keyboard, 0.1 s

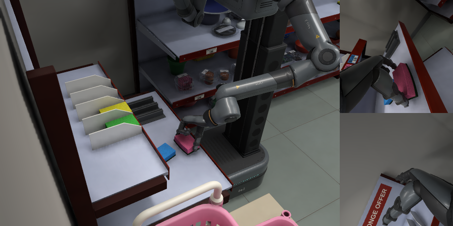R -184 344 1162, -33 -15 -93, -93 20 29, 96, tips 17 -13 122, 29 106 124, 6 107 125, -18 107 121. L 64 860 848, -39 87 -30, 71 7 -70, 56, tips 17 4 124, 28 -92 125, 6 -44 72, -13 -40 64. Camera 898, 0 65 76, 100 0 0

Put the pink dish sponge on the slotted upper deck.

L> d6 r12 w4 x3 ring 0 -1 -1
